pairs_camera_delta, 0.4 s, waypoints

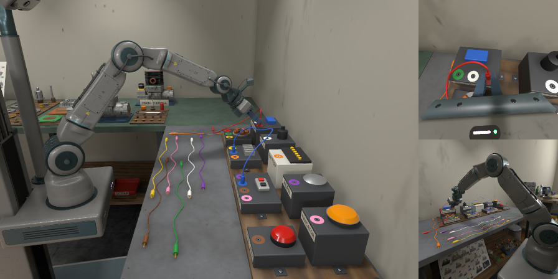R 200 -80 1200, 70 57 42, 25 36 -90, 10. Camera 495, 0 -93 -37

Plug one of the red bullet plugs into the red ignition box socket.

position x=+1 y=+17 z=+7 rotation rx=-0.2 ry=-0.1 rz=+0.4 grip=-10
